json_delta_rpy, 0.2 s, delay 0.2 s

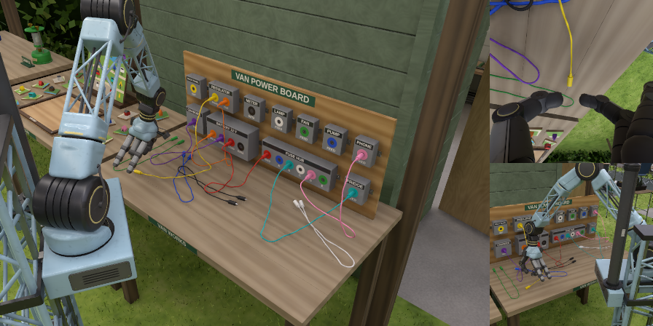R 271 595 90, -24 9 -97, -65 -76 9, 26, tips 0 -26 157, 30 124 157, 0 23 160, -30 124 157. Base. Camera 178 -888 985, 29 79 -54, 94 -34 1

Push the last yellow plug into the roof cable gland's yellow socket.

{"arm": {"position": {"x": -0.6, "y": -0.2, "z": -12.6}}}
